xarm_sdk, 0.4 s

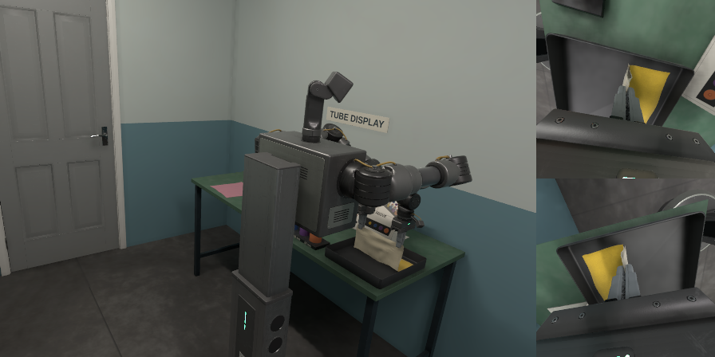R 530 -120 937, 0 0 -100, -100 1 0, 3. L 533 90 937, 0 0 -100, 100 0 0, 3. Base. Camera -825 -888 1636, 59 75 -30, 80 -60 7
right.set_servo_cartesian([530.3, -119.5, 937.0, -179.9, -0.1, -90.5])
right.set_gripper_position(21)
left.set_servo_cartesian([532.6, 90.0, 937.0, -180.0, 0.0, 89.8])
left.set_gripper_position(21)
base.move(0.0, 0.0, 0.0)

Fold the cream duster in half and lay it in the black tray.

right.set_servo_cartesian([523.0, -119.7, 921.2, -179.9, -0.2, -90.5])
right.set_gripper_position(31)
left.set_servo_cartesian([525.1, 90.5, 920.2, -180.0, 0.0, 89.3])
left.set_gripper_position(39)
